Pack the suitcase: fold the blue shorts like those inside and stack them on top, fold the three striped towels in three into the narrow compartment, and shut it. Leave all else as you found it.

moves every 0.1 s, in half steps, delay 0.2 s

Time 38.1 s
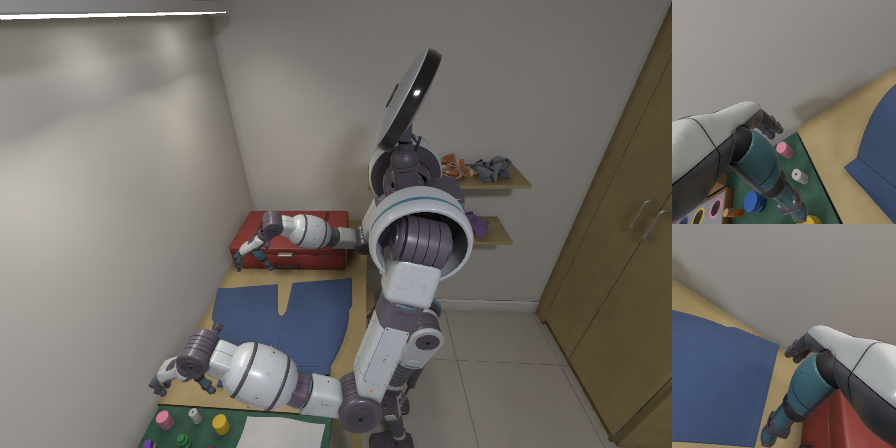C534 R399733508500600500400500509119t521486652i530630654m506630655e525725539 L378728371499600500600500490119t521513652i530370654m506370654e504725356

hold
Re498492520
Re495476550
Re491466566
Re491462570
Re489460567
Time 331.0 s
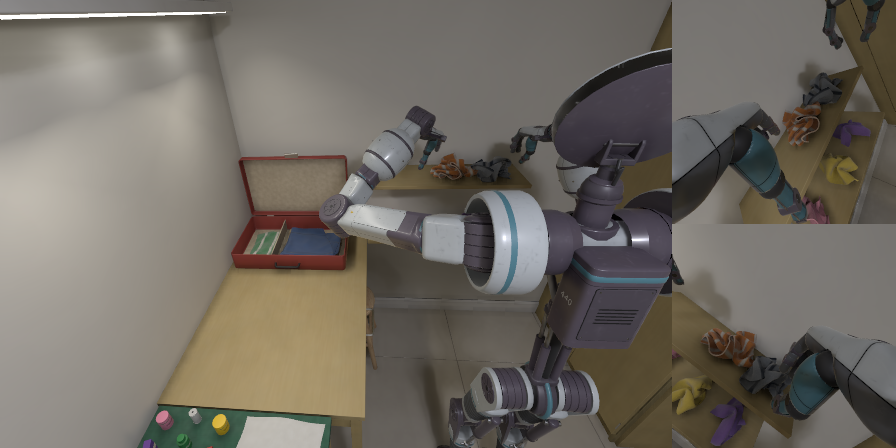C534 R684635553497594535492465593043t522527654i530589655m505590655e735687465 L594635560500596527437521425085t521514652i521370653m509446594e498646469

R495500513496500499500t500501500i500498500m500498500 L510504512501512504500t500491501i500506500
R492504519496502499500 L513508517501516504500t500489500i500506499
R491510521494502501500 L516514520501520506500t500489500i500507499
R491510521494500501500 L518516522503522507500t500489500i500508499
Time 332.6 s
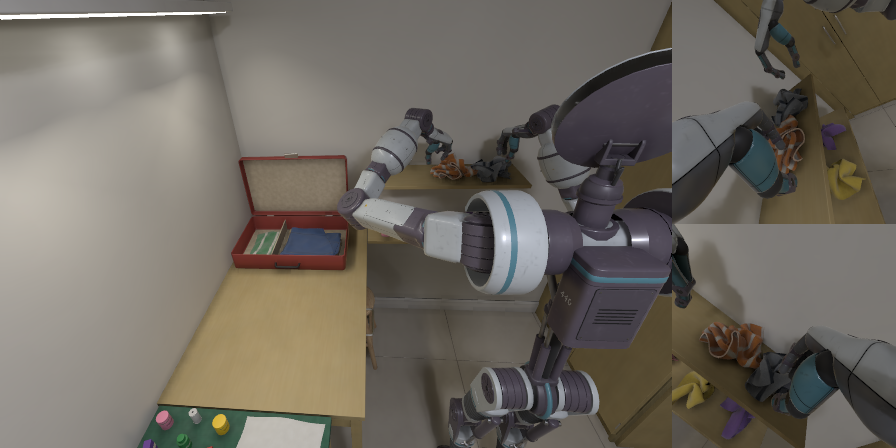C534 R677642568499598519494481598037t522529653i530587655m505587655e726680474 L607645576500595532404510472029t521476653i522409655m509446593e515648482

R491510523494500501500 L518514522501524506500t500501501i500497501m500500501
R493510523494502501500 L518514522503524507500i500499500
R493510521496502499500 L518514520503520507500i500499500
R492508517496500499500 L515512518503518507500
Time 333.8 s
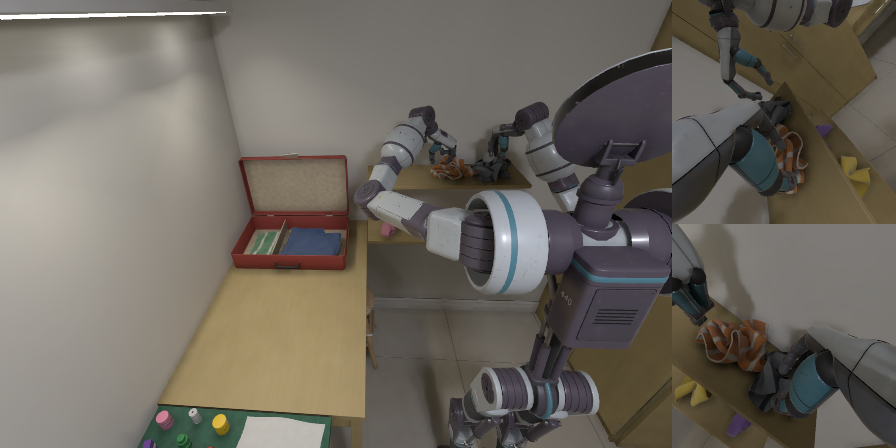C534 R674646577500600509495491599037t522529653i530587655m505587655e720675480 L615651586502594534400500506026t521475654i522410655m509446593e529646492

hold
R498500500 L500500500
hold
hold
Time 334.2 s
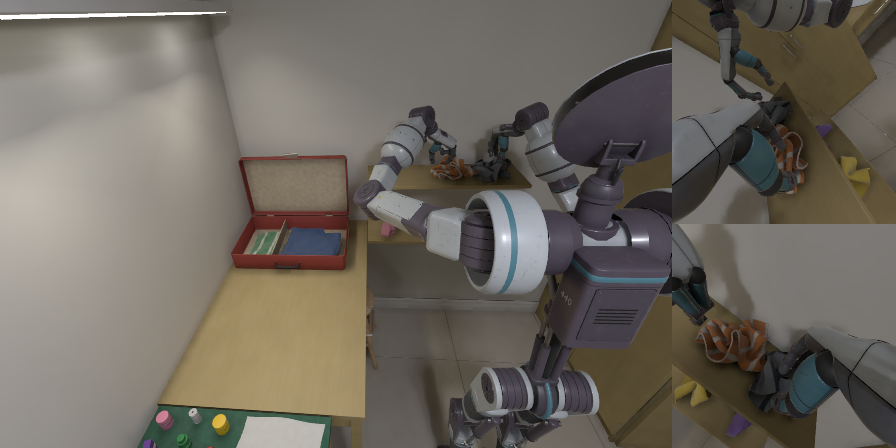C534 R673646577500600509495491599037t522529653i530587655m505587655e720675480 L615651586502594534400500506026t521475654i522410655m509446593e529646492

hold
L502508500t500496500i500502500
L504516501t500494500i500505500
L505526503
L507532504t500496499
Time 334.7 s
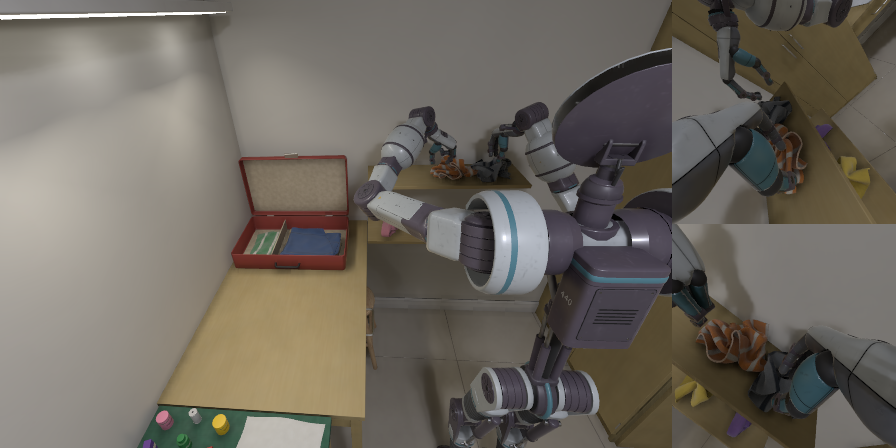C534 R673646577500600509495491599037t522529653i530587655m505587655e720675480 L616653586502594534400500506022t522472654i522411655m509446593e529646492

L509538506t500492498i501508498m500500497
L508538508t499500500i500501500m500500501
L506534510t500502500m500500501e502510498
L506530510t500504501e502506498
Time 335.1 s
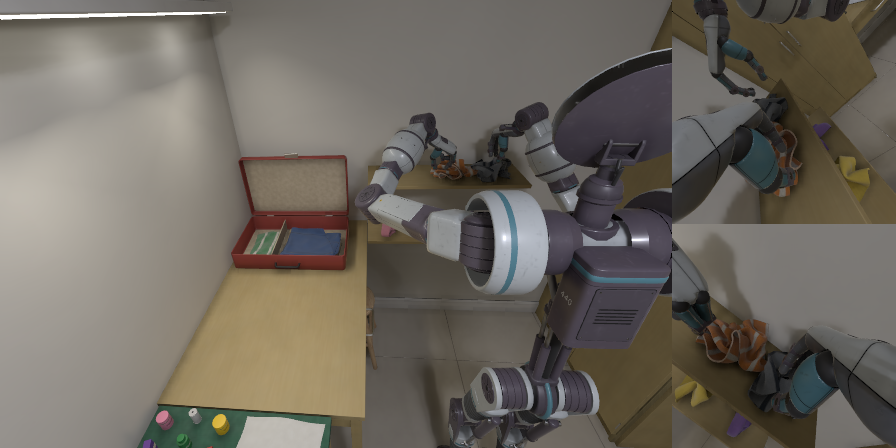C534 R673646577500600509495491599037t522529653i530587655m505587655e720675480 L617659587502594534400500506013t522465652i523418654m509446591e530649491

L505522507
L503514505
L502508502
hold
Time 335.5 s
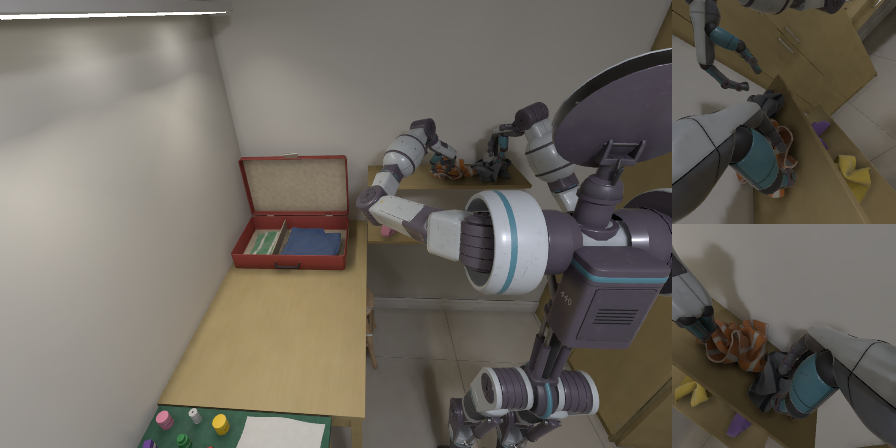C534 R673646577500600510495490599037t522529653i530587655m505587655e720675480 L618665589502594534400500506018t521469653i523415655m509446593e531651491

hold
L500500500
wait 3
L498500500
hold
hold
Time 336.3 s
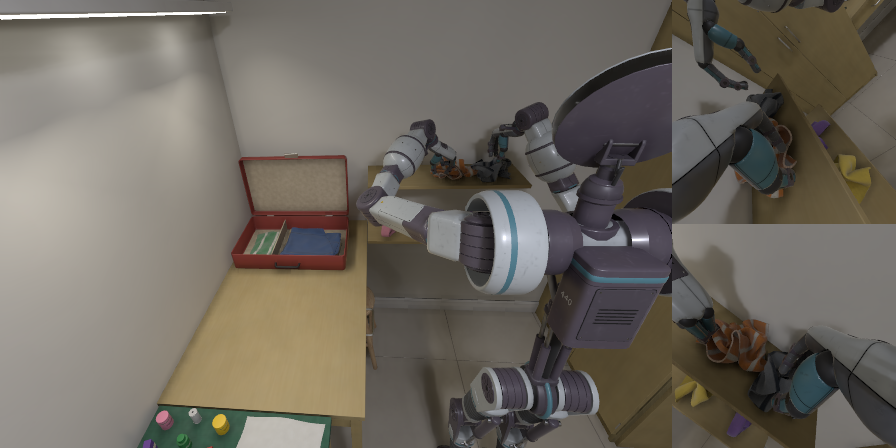C534 R673646577500600509495491599037t522529653i530587655m505587655e720675480 L618666589502594534400500506018t521469653i523415655m509446593e531652491

hold
L504502501498494500500
L507506504498490500500
L509512506498486500500
L506514508496484499500
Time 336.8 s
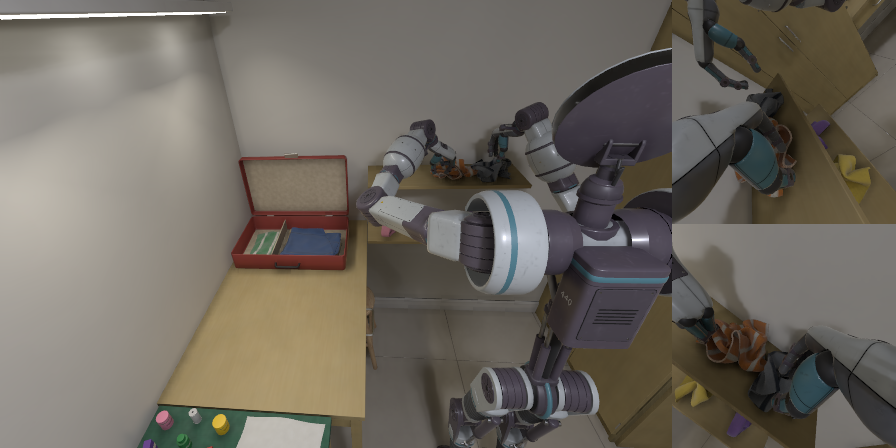C534 R673646577500600509495491599037t522529653i530587655m505587655e720675480 L619666590501594534400500503018t521469653i523415655m509446593e531652491

L505518507496488501500
L503520507498492502500
L501520506500496500500
L499518506
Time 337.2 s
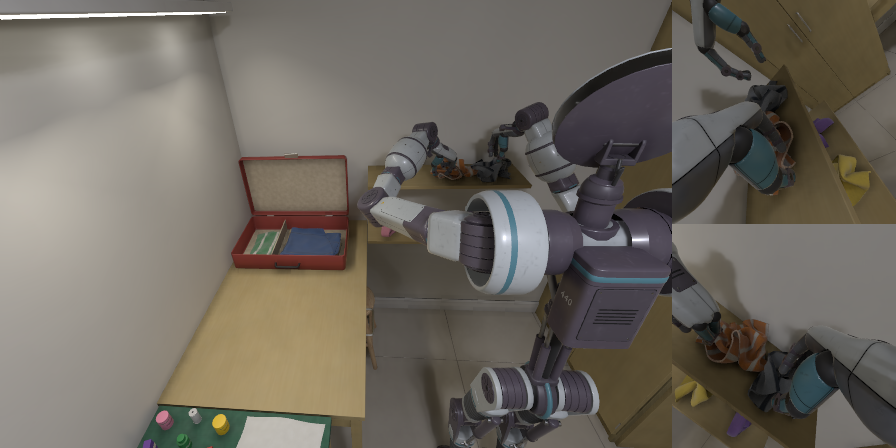C534 R673646577500600509495491599037t522529653i530587655m505587655e720675480 L620669591498595531400500494018t521469653i523415655m509446593e532653491

R500500500 L499514504
L500510502
hold
hold
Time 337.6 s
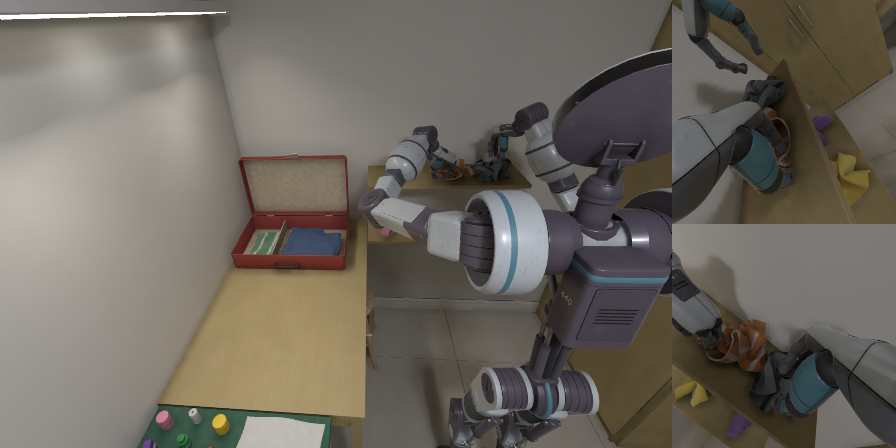C534 R673646577500600510495491599037t522529653i530587655m505587655e720675480 L620673592497595531400500492018t521469653i523415655m509446593e533654491

Lt500497500i500501500
Lt500494500i501505500
Lt500494500
Lt500495500i501505500
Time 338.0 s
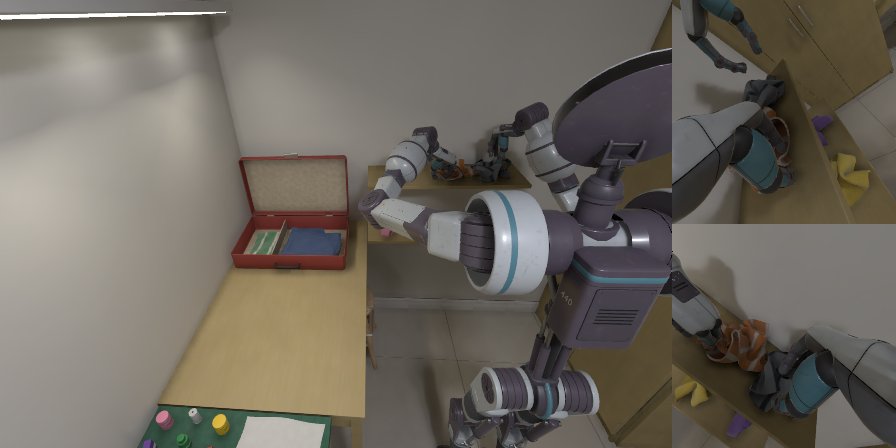C534 R673646577500600509495491599037t522529653i530587655m505587655e720675480 L620673592498595531400500492015t521467653i523416655m509446593e533655491

Lt500496500i500505500
Lt500496500i500505500
Lt500496500i501505500
Lt500495500i501506500
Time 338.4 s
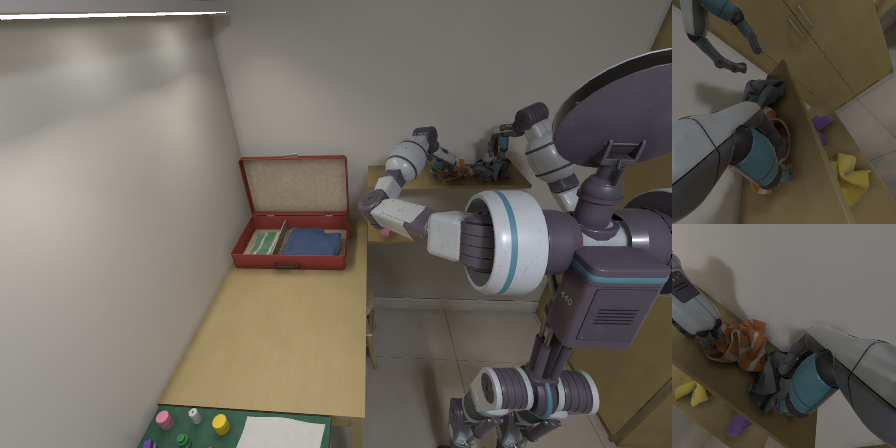C534 R673646577500600509495491599037t522529653i530587655m505587655e720675480 L620673592498595531400500492007t522461653i523421655m509446593e533655491

Lt500495500i501506500
Lt500495500i501506500
Lt500495500i501506500
Lt500495500i501506500
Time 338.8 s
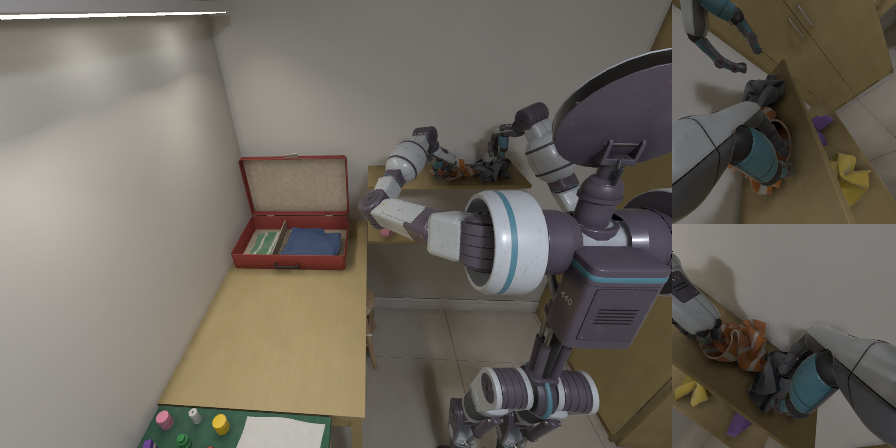C534 R673646577500600509495491599037t522529653i530587655m505587655e720675480 L620673592498595531400500492000t522455653i524427655m509446593e533655491

Lt499495500i500507500
Lt500495500i501508499
Lt500494500i501508498
Lt500494498i501507498
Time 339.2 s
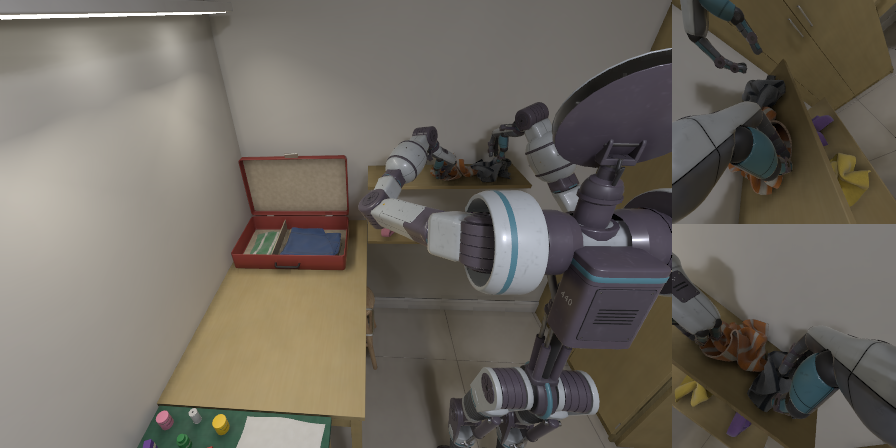C534 R673646577500600509495491599037t522529653i530587655m505587655e720675480 L620673592498595531400500492000t521451654i525433656m509446593e533655491

Lt501484494i502516494m500500497
Lt503474489i505526489m500501496
Lt504471488i506529487
Lt504471488m500500496
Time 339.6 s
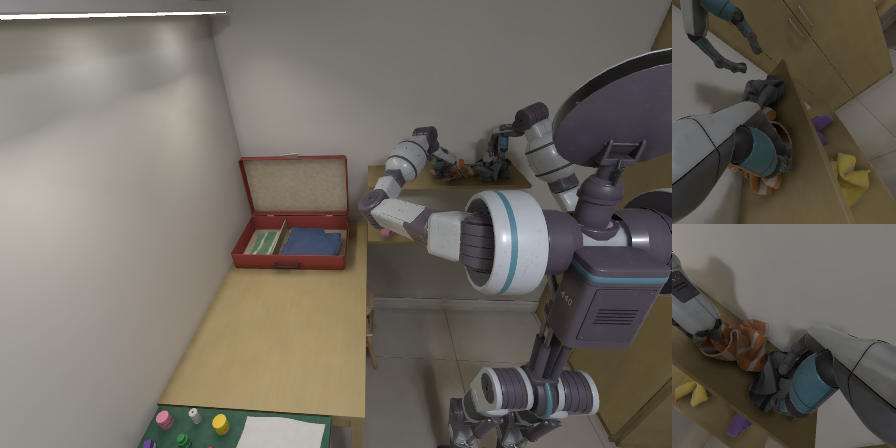C534 R673646577500600509495491599037t522529653i530587655m505587655e720675480 L620673592498595531400500492000t521449654i525435655m509446590e533655491

Lm500500496
Lm500500496
Lm500500496
Lm500500496
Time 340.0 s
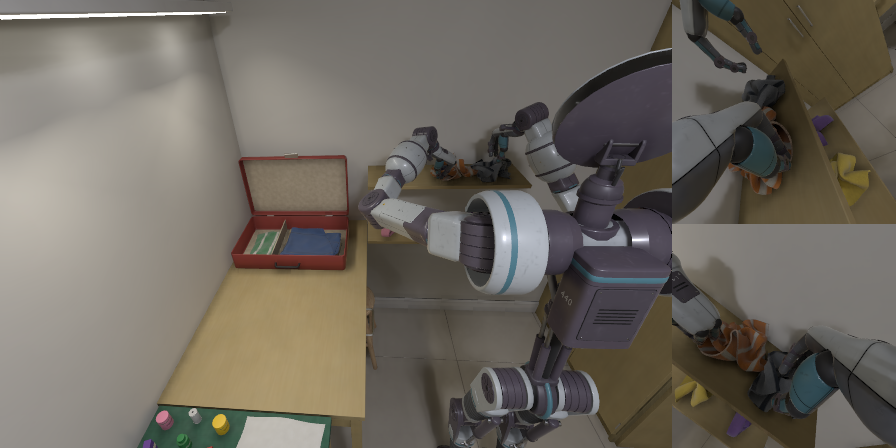C534 R673646577500600509495491599037t522529653i530587655m505587655e720675480 L620673592497595531400500492000t520448653i525435655m509446586e533655491

Lm500500496
Lm500500497
Lm500499498
Lm500499498
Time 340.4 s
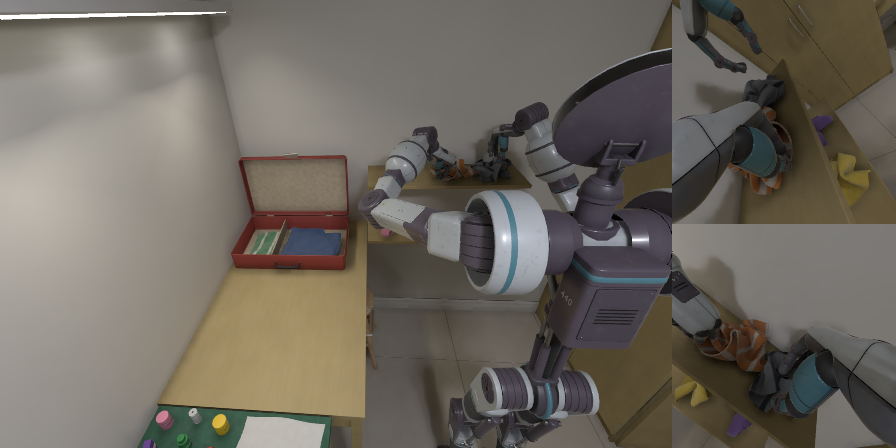C534 R673646577500600509495491599037t522529653i530587655m505587655e720675480 L620673592497595531400500492000t520448653i525435655m509446581e533655491

Lm500498498
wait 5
L500496500
L498490498
L497480495
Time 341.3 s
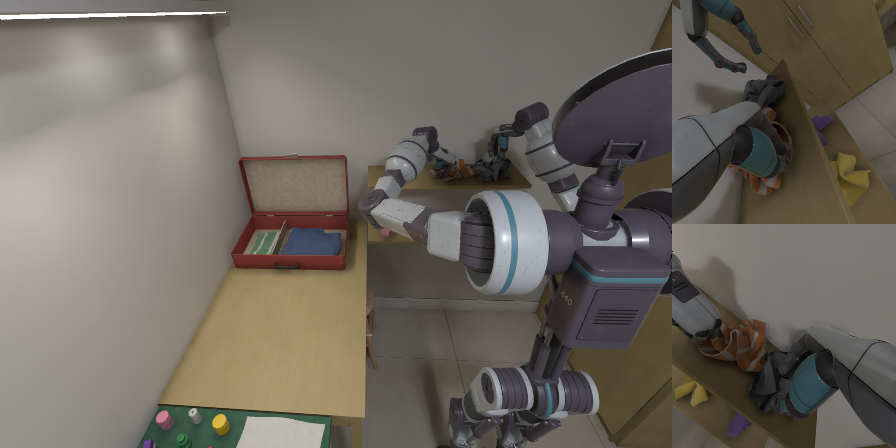C534 R673646577500600509495491599037t522529653i530587655m505587655e720675480 L620673592497595531400500492000t520448653i525435655m509444578e533655491

L495474495
L495470493
L495474493
L497480495
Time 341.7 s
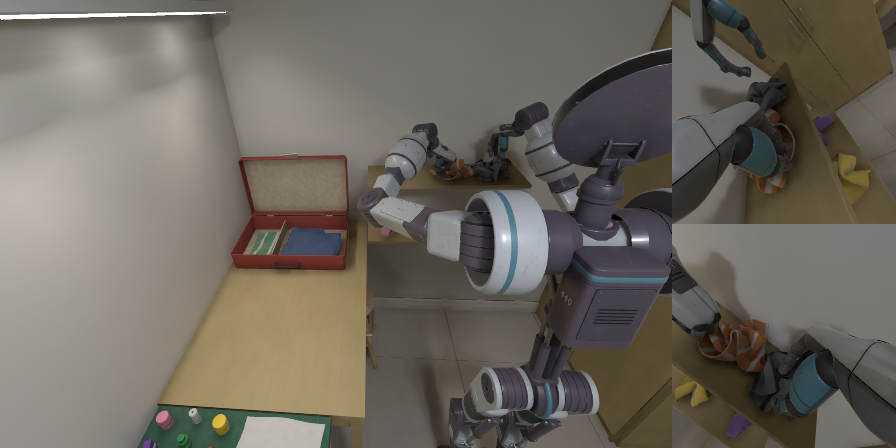C534 R673646577500600510495490599037t522529653i530587655m505587655e720675480 L619668591498595531400500492000t520448653i525435655m509444578e532652491

L498488498
L500494500
Lt501500500i500501500m500501505
Lm500501509
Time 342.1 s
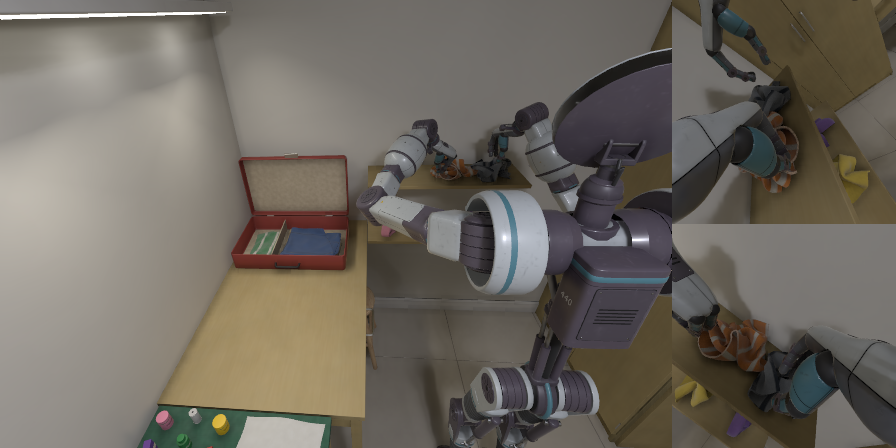C534 R673646577500600509495491599037t522529653i530587655m505587655e720675480 L618665590498595531400500492000t520448653i525435655m509444578e531651491

Lt501500500i501500500m500501510
Lt501499499m500500508
Lm500500505
Lm500500503
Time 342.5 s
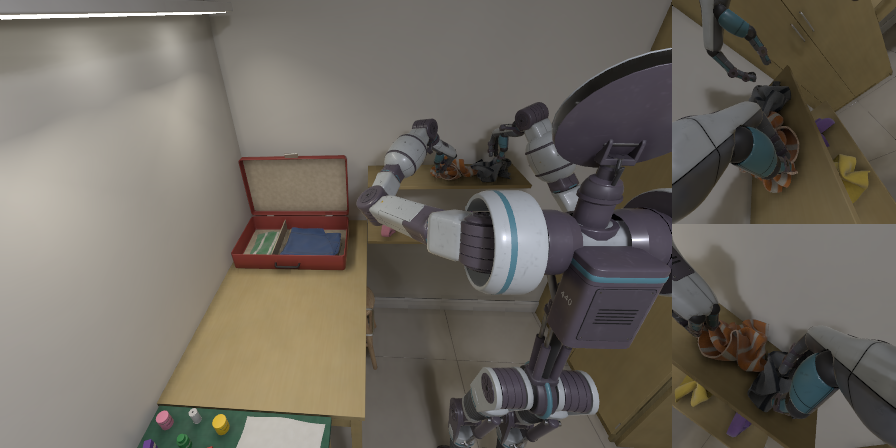C534 R673646577500600509495491599037t522529653i530587655m505587655e720675480 L618665590498595531400500492000t520451654i525435655m509446588e531651491

Lt501497499m500500502
Lt501496499i499500500
Li500501500
Lt501495499m500500499
hold
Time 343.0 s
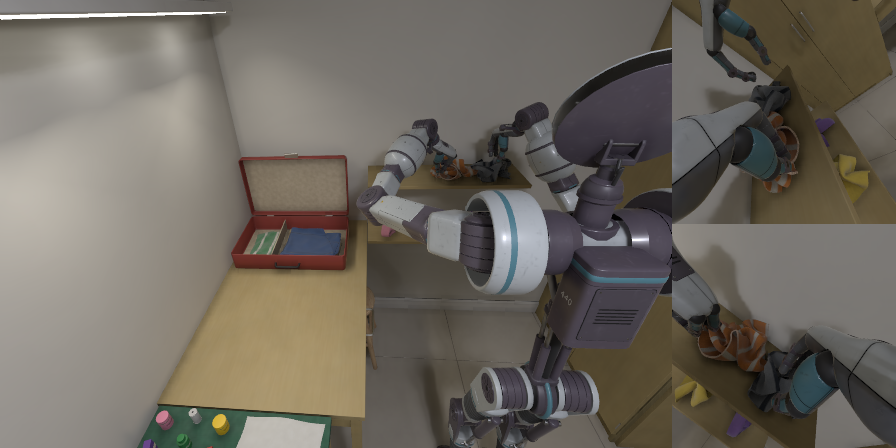C534 R673646577500600509495491599037t522529653i530587655m505587655e720675480 L618665590497595531400500492000t520451653i525434655m509446592e531651491

Lt501495499i500503499m500500497
Lt501496499m500500497
hold
hold
Lm500500499
hold
Lm500500499
hold
Lt501497498i501503499
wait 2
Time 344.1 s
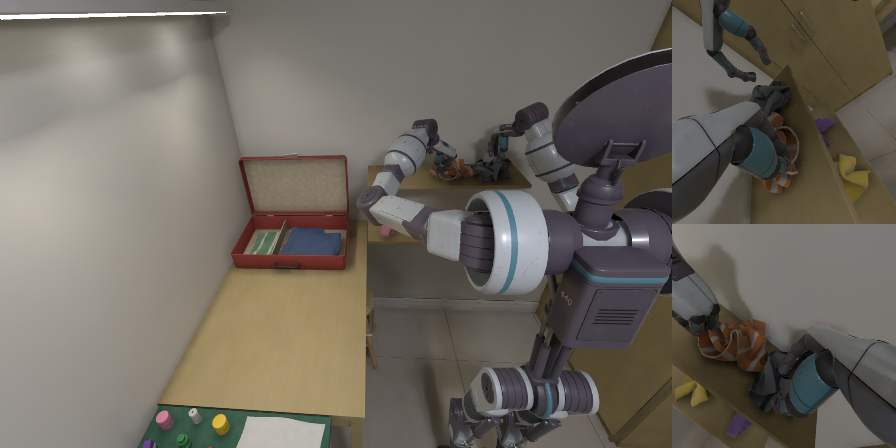C534 R673646577500600509495491599037t522529653i530587655m505587655e720675480 L618665590497595531400500492000t520450653i525434655m509446588e531651491

R498500500 L489498502m500500499
R496500501 L477496501m500500498
R492500500 L463492502
R489502502 L454492504500502500500
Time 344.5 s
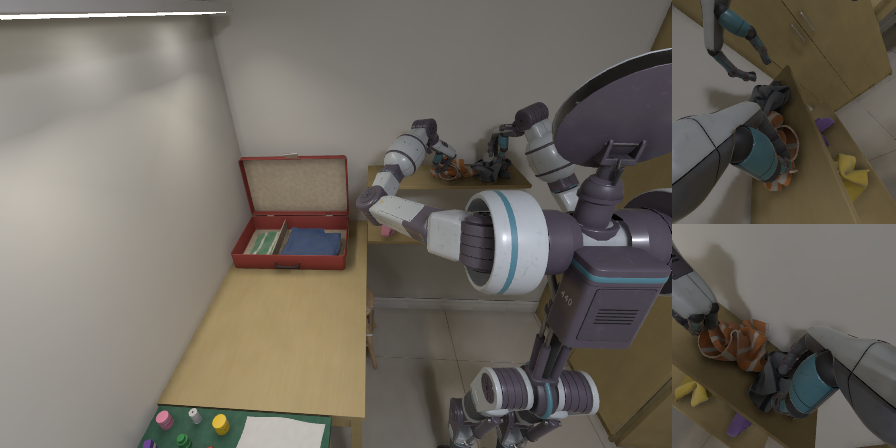C534 R673646577500600509495491599037t522529653i530587655m505587655e720675480 L616664590497595531400500492000t521450653i526434655m509445587e530651491

R487502501 L448492505
R487502501 L446492504500502500500e472488488
R487500501 L444492504500502500500
R487500501 L442492503500502500500
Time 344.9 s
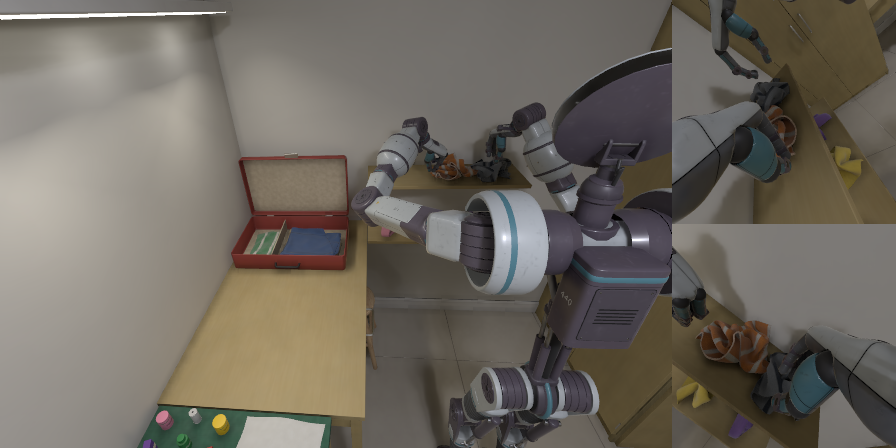C534 R671647578500600509495491599037t522529653i530587655m505587655e718675480 L605663591498595531400500493000t521450653i526434655m509446586e525650488

R487502501e502496502 L444498504
R487502501e512492503 L443496506500502500500
R489500502e514488503 L443496506
R489502502e512490503 L443500506498502500500
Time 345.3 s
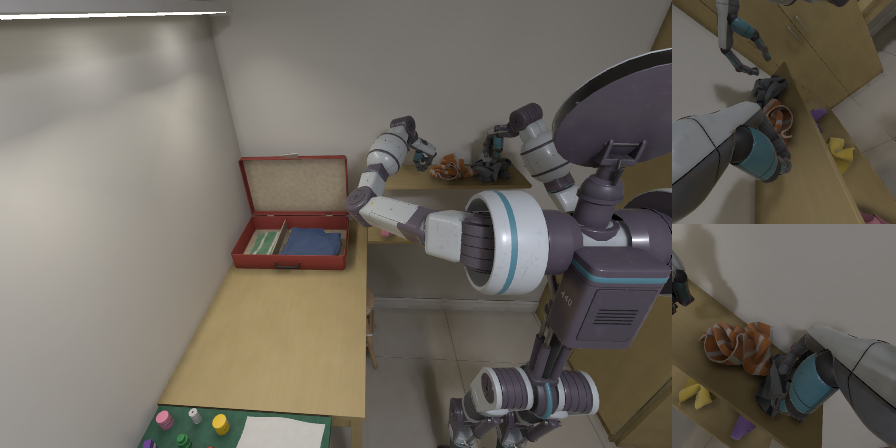C534 R668647578500600509495491599037t522529653i530587655m505587655e718674480 L594662592498595531400500495000t521450653i526434655m509446586e521649486

R490502500e505492503 L443502506498504500500i500502499
R487500501 L443500506
R487500501 L441498505500502502500
R487502501 L441502505500502502500
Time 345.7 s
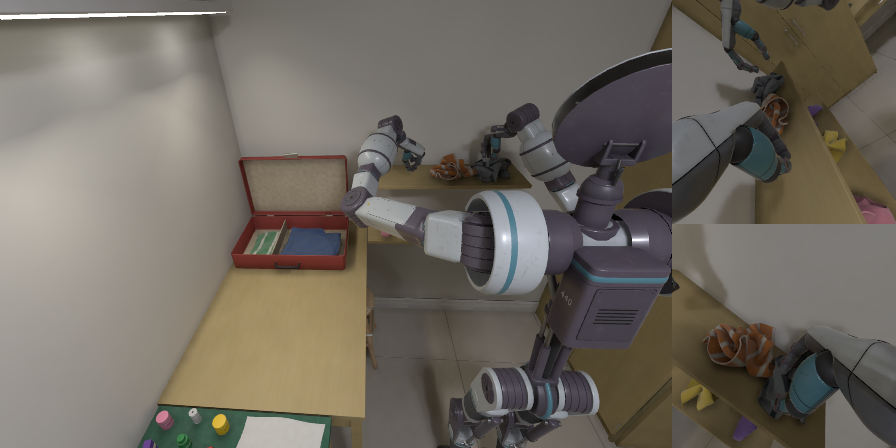C534 R665647578500600509495491599037t522529653i530587655m505587655e720672481 L580661593500595531400501497000t521450652i526434655m509446586e515647483

R487502501 L443504506500502500500
R487500501 L445504506500504500500
R489500502 L450502505t501498499
R492502500 L456502504
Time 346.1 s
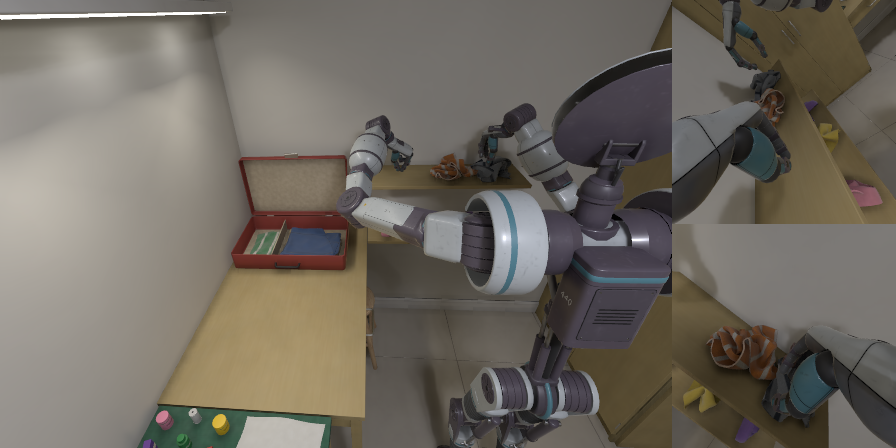C534 R663647578500600509495491599037t522529653i530587655m505587655e718672482 L568662594500595531400500500000t521450652i526434655m509446586e512646482

R494502501 L467504503
R494500501 L479502501500502500500
R498500500 L489502502i501502500
hold
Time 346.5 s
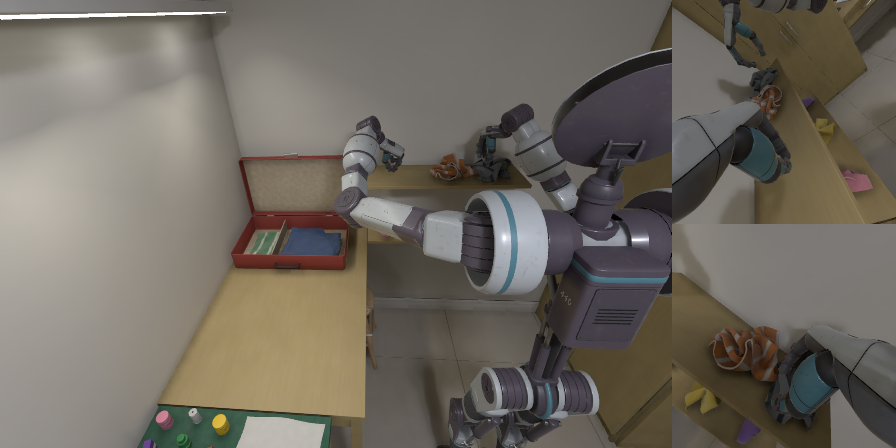C534 R661647578500600509495491599037t522529653i530587655m505587655e717672482 L560662595501595531400501501000t521451652i526434655m509446586e511645481

Lt500497499
Li500502499
hold
hold
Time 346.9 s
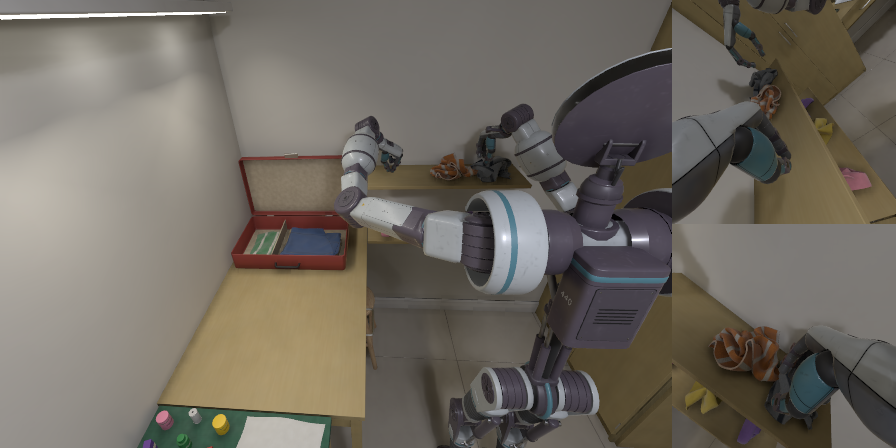C534 R661647578500600509495491599037t522529653i530587655m505587655e717672482 L560662595501595531400500501000t521451652i526434655m509446586e511645481

R498500500
hold
R500498500
hold
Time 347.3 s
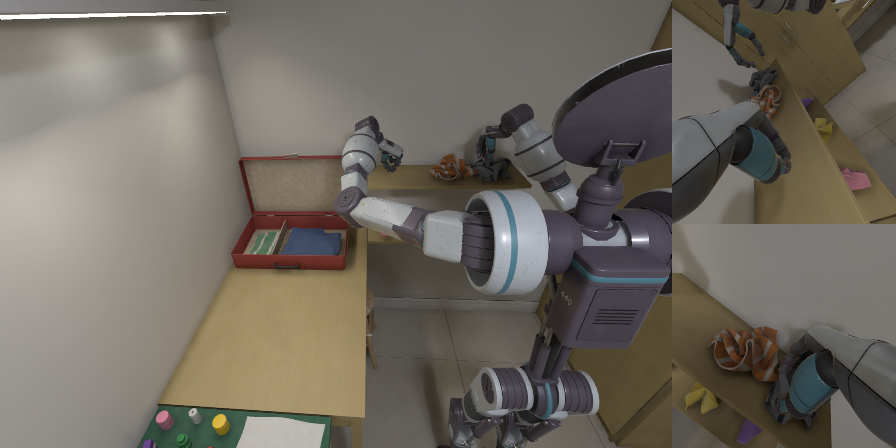C534 R661647578500600509495491599037t522529653i530587655m505587655e717672482 L559662595501595531400500501000t520450652i526434655m509446586e511645481

hold
hold
L513498497500498502500t501500500i500500501
L526494494500494502500t501510501i499490502m500500503e496496499
R500500500 L541490493498492500500t500522501i498485500m500500506e498498500
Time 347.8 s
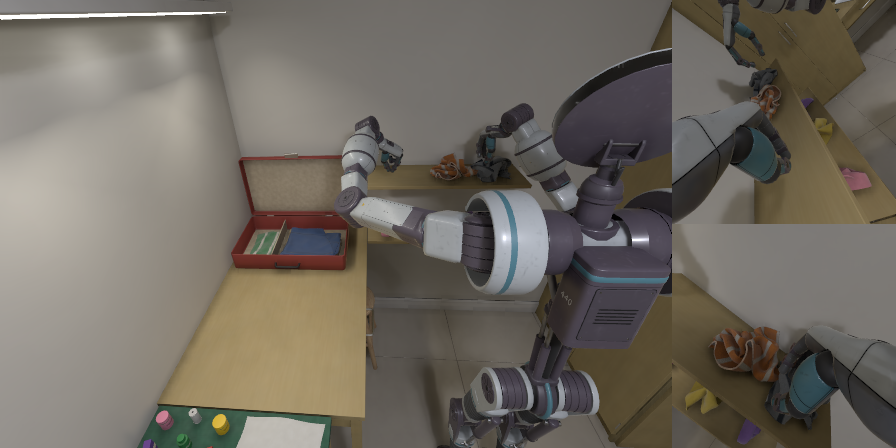C534 R661647578500600509495491599037t522529653i530587655m505587655e717672482 L560662595500595531400500501000t520450652i526434655m509446586e511645481

L549488491498490498500t500523500i496477500m500500507e502502500
L558490488498488500500i497482499
L560488487498488500500t500506500i498490499
L565490486498488500500
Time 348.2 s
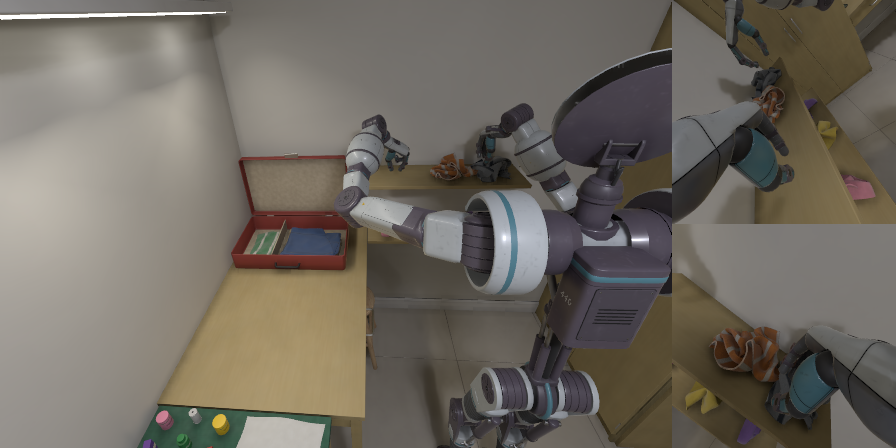C534 R661647578500600509495491599037t522529653i530587655m505587655e717672482 L568661593499595530400500495015t521468653i524420656m509446591e511645481

L564492488498486500500
L564492488496486499500i500501500
L564492488497486497500
L564496490497484497500
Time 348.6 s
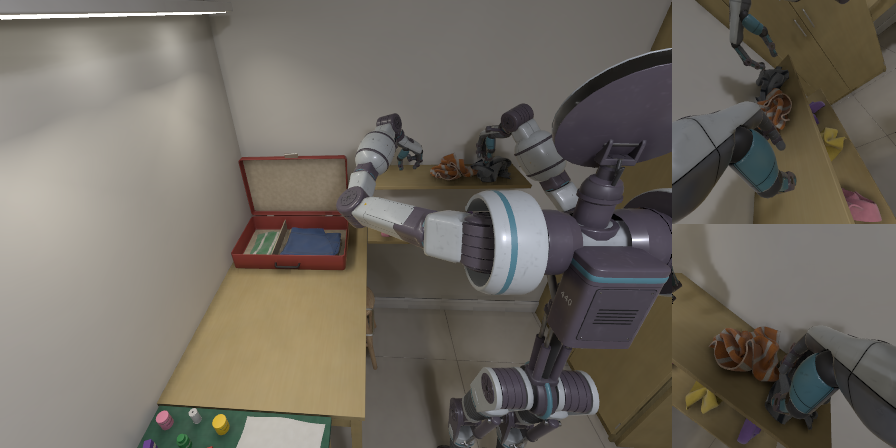C534 R661647578500600509495491599037t522529653i530587655m505587655e717672482 L583658590495596528401500484026t521474653i522410655m509446593e514646483

L564500490496480499500t501499500
L564500490494478499500
L564500490493476496500e520498513
L559502493493476496500
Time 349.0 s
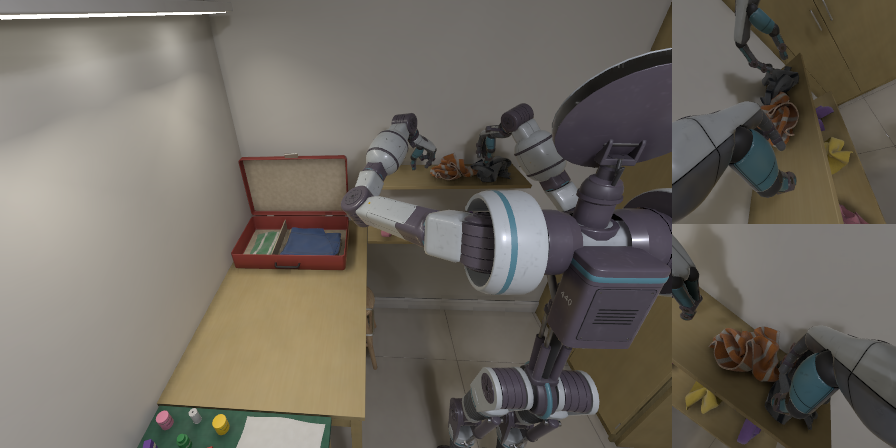C534 R661647578500600509495491599037t522529653i530587655m505587655e717672482 L597658588492597523405500470025t521474653i522411655m509446593e519647486

L549504492495478497500
L538504494497484497500
L525504497498488498500
hold
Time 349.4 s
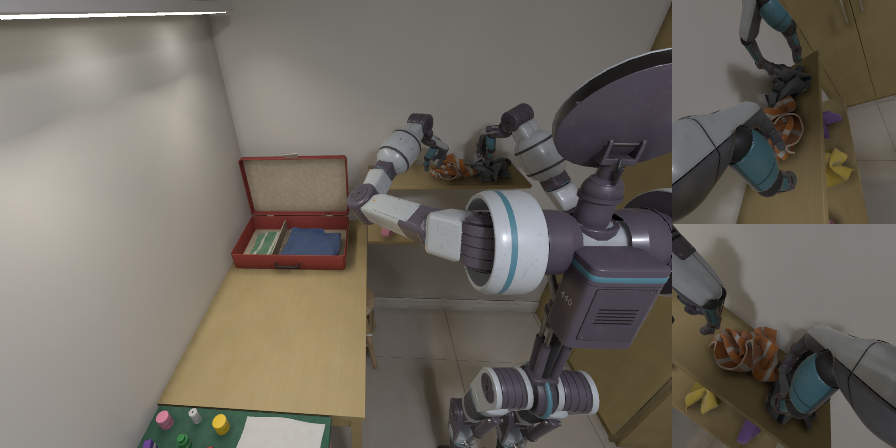C534 R661647578500600509495491599037t522529653i530587655m505587655e717672482 L609658586491598517411500454025t521473653i522411655m509446593e523647488

L504500499
L500500500500500500500
hold
L500500500t500499500i500502500
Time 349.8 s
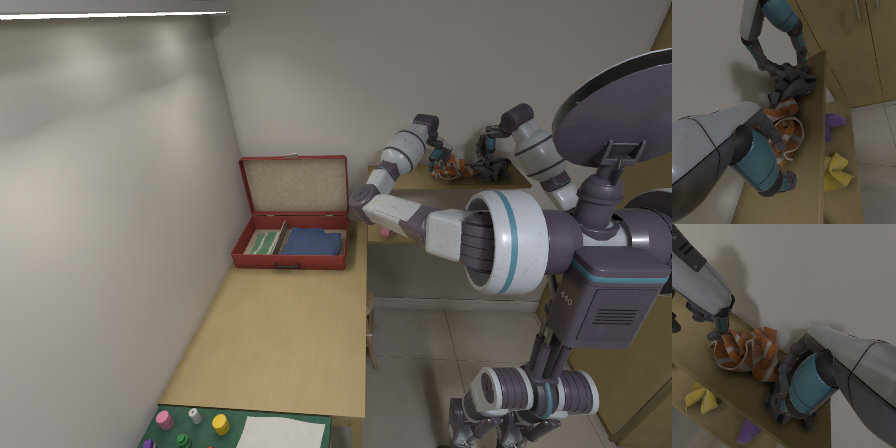C534 R661647578500600509495491599037t522529653i530587655m505587655e717672482 L611659585491598516413500451025t521473653i522411655m509446593e524648489

L504500499502506500500t500496500i500505500
L507500497506512501500i500505500
L511502498510518502500t500496500i501505500
L513504499512524503500t500496500
L513506499514528503500i500502500
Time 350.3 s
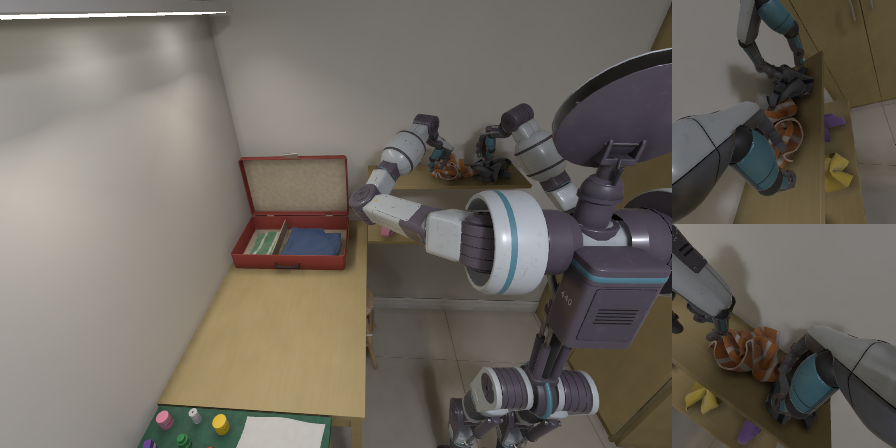C534 R661647578500600509495491599037t522529653i530587655m505587655e717672482 L612659585491598519410501456019t522470653i522415655m509446593e524648488

L512508501514530503500t500501500
L510512502514532503500t500497499i500506499m500500498
L507514504516532503500t499500500i500501500m499500500
L507516506516530503500t500499500i500502500
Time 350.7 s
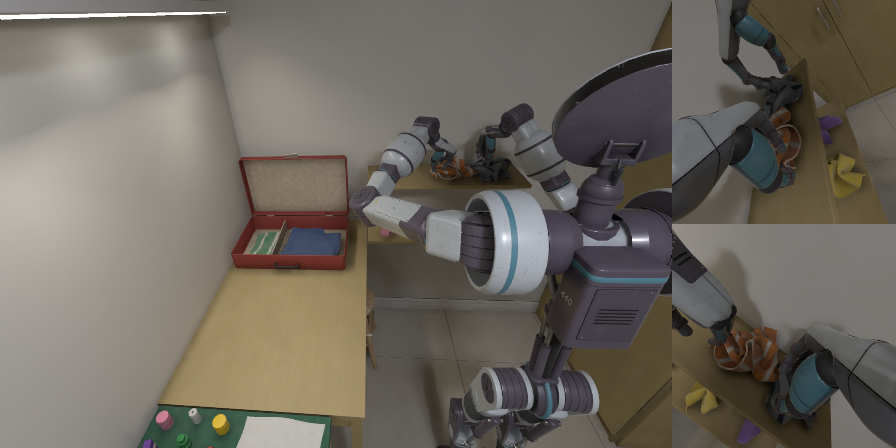C534 R661647578500600509495491599037t522529653i530587655m505587655e717672482 L615660586494595531403502477016t522468653i523417655m509446593e525650488

L505518507513528505500t500495499i500504499m500500499
L504522509507520504500t500498500i500498500m501500500
L504524511504508501500
L501524513m500500501
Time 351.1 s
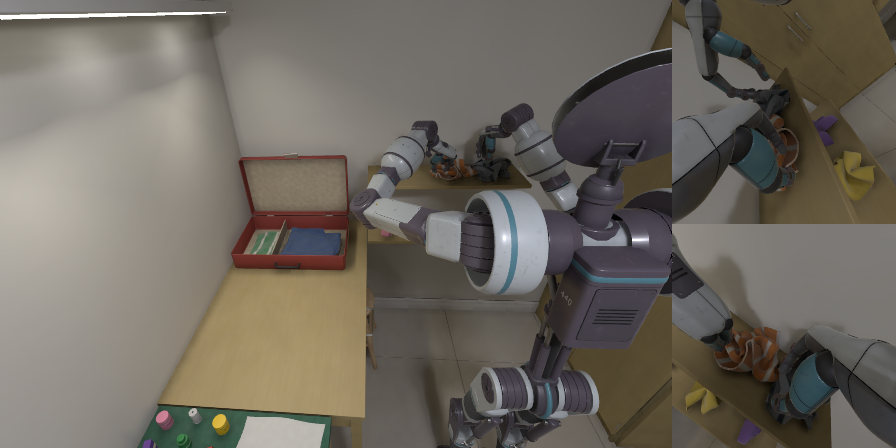C534 R661647578500600509495491599037t522529653i530587655m505587655e717672482 L617663588499591542400500499010t522465652i523422654m508446592e526653488

L499524512500500500500
L501522515
L501520515
L503516515
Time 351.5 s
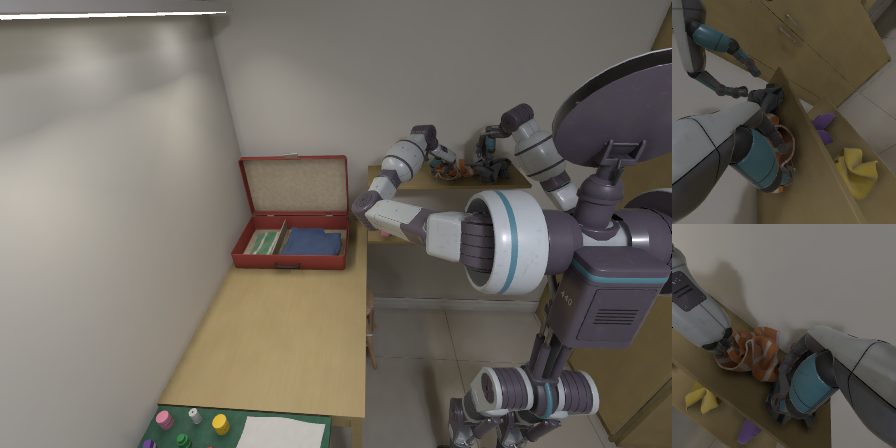C534 R661647578500600509495491599037t522529653i530587655m505587655e717672482 L617668590500591543400500501013t521465653i523418655m509446593e527654488

L503514515
L501510513i500501500
L500506508
hold
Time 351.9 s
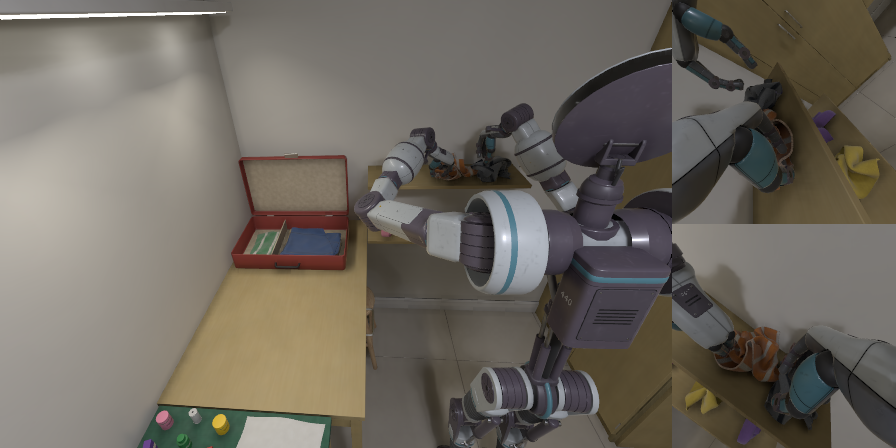C534 R661647578500600509495491599037t522529653i530587655m505587655e717672482 L618672594500591542400500501013t521465653i523418655m509446593e530655489

L500500502
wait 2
Li500501500
Lt500496500i500505500
hold
Li501505500
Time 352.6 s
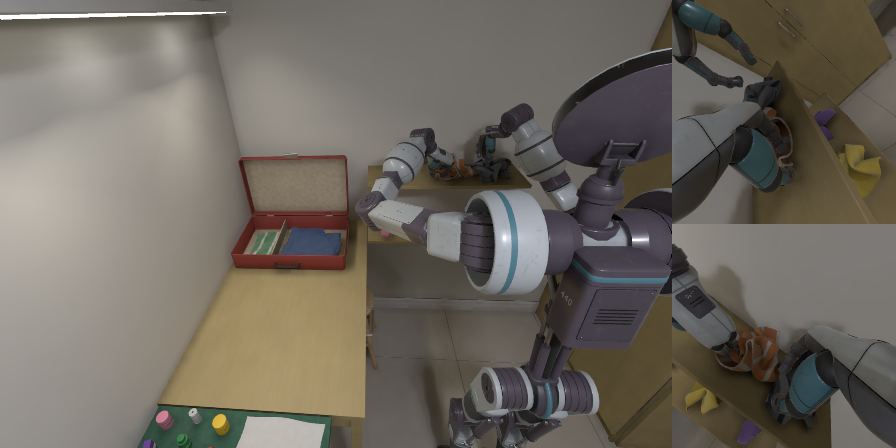C534 R661647578500600509495491599037t522529653i530587655m505587655e717672482 L618673595500591542400500501012t521465653i523419655m509446593e530655489

Lt500497500i501505500
Lt500497500i501505500
Lt500497500i501505500
Lt499497500i500505500
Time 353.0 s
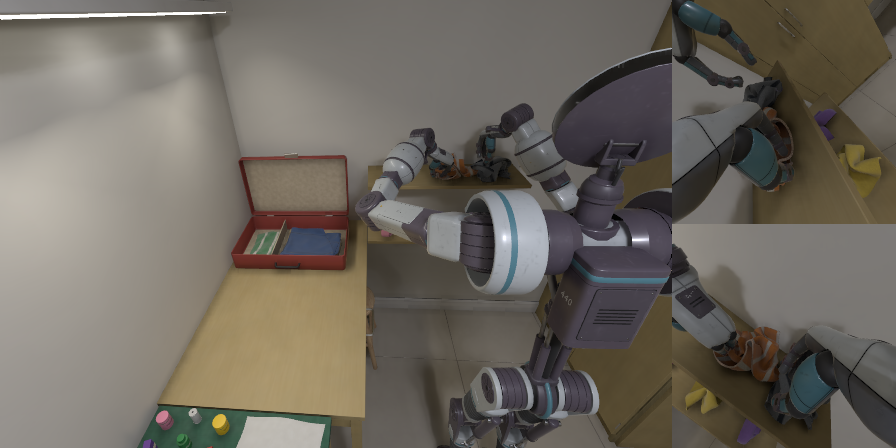C534 R661647578500600509495491599037t522529653i530587655m505587655e717672482 L618673595500591543400500501005t522460653i524425655m509446593e530655489

Lt499497500i500505500
Lt500496500i500506500
Lt500496500i501506499
Lt500496500i501507498
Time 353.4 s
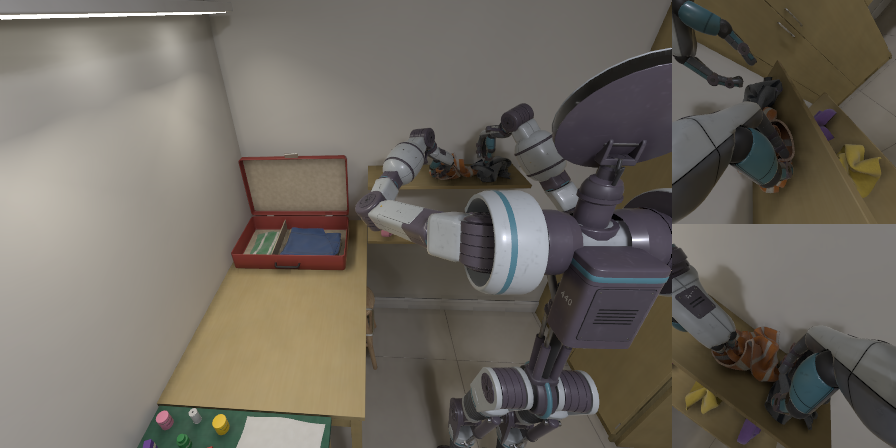C534 R661647578500600509495491599037t522529653i530587655m505587655e717672482 L618673595500591543400500501000t521457653i524430656m509446593e530655489

Lt500495500i501507498
Lt500494500i501505499
Lt500497499i500501500
Lt501487496i502512496m500500498
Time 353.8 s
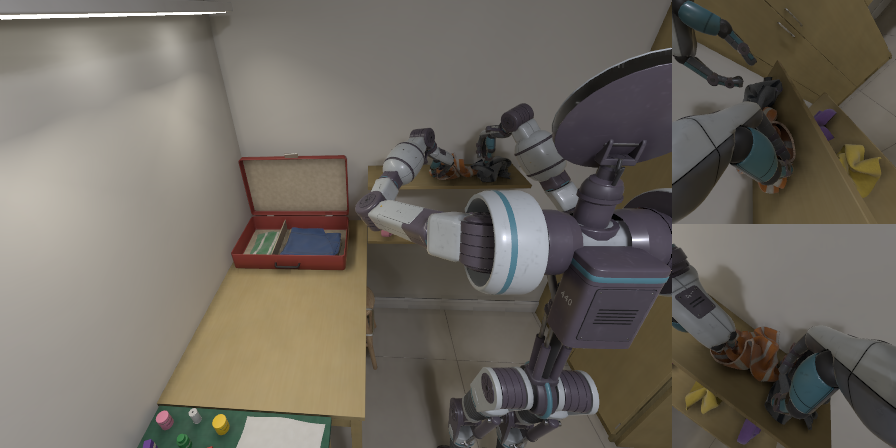C534 R661647578500600509495491599037t522529653i530587655m505587655e717672482 L618673595500591543400500500000t521456654i525434655m509446593e530655489

Lt503476491i504523491m500501496
Lt504468488i506529487
Lm500500496
Lt504467488m500500496
